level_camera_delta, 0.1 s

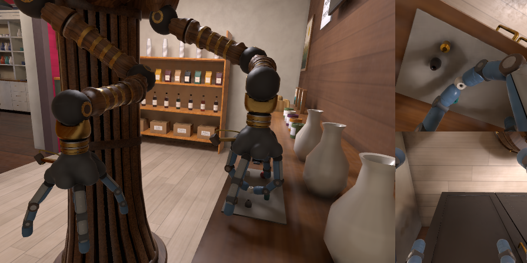R -281 372 550, 0 100 0, 87 0 49, 195, tips 0 -110 179, 109 0 179, 0 109 179, -109 0 179. L 157 299 595, 0 100 0, -82 0 57, 12, tips 0 16 162, 128 0 171, 0 -16 163, -128 0 170. Base. Camera 1273, 1 23 97, 100 -5 0

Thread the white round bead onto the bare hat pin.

R500500500i500500500 L505468517500487500488t500497498i491500505m501506496r507500504 B500500500
